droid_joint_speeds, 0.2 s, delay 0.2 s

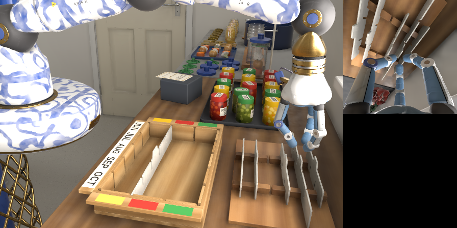R joints -4 68 -18 38 17 72 -8, 724 -20 100, 7 -1 -100, 100 2 7, 18, tips 0 -17 146, 15 9 147, -15 8 147. Torso joints 581. Base. Camera 611 -691 427, -22 89 -39, 97 24 0

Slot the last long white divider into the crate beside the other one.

[0.01, 0.04, 0.00, -0.08, 0.00, 0.03, 0.01, 0.87, 0.000, 0.000, 0.000, 0.000, 0.000, 0.000, 0.000, 0.000, 0.000, 0.000, 0.000, 0.000, 0.00]
